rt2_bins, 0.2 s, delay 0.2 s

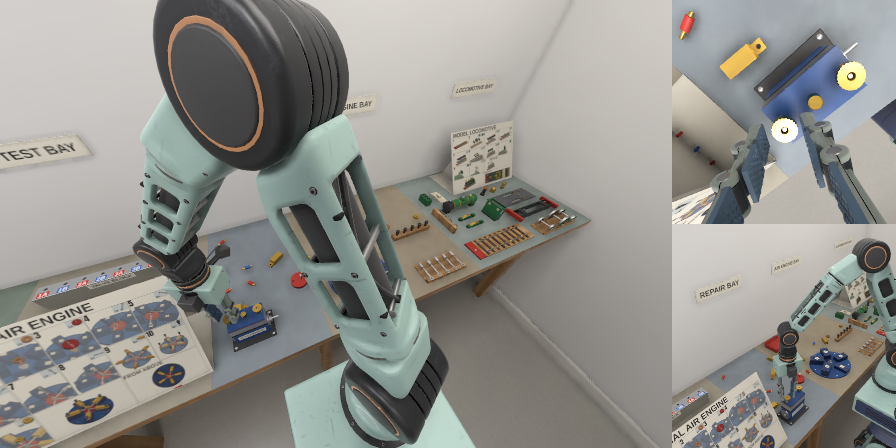R 325 275 142, -1 1 -100, -44 -90 -1, 33. Base. Camera -5 104 714, 65 -27 -71, -38 -92 0

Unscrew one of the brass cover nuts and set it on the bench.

0 128 128 127 128 128 47 194 128 128 128
